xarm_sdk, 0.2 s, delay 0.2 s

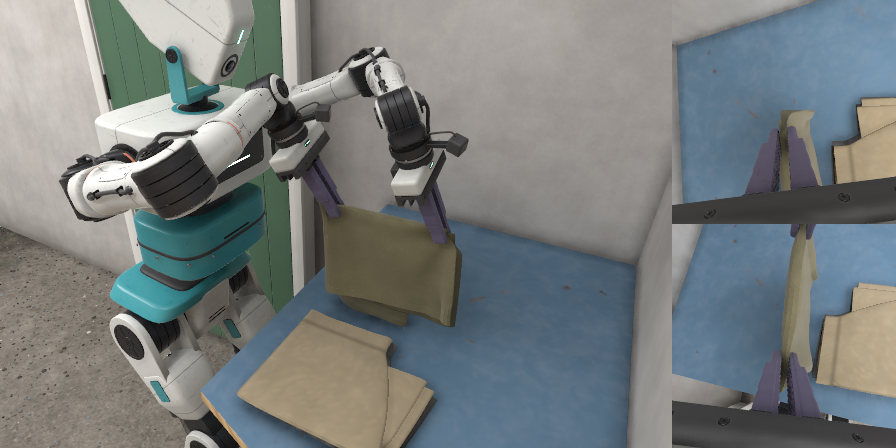R 354 57 1065, 38 28 -88, 8 -96 -27, 9. L 568 76 1063, 27 28 -92, 9 -96 -27, 11. Base. Camera 803 -699 1533, -44 75 -50, 86 51 1
right.set_servo_cartesian([354.4, 57.0, 1064.6, -163.2, -22.7, -1.7])
right.set_gripper_position(62)
left.set_servo_cartesian([568.1, 75.8, 1062.8, -163.7, -16.4, 0.4])
left.set_gripper_position(73)
base.move(0.0, 0.0, 0.0)

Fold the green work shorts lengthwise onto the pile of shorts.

right.set_servo_cartesian([354.3, 35.9, 1064.9, -158.8, -22.4, -3.4])
right.set_gripper_position(47)
left.set_servo_cartesian([567.9, 54.3, 1063.4, -159.5, -16.0, -0.6])
left.set_gripper_position(55)
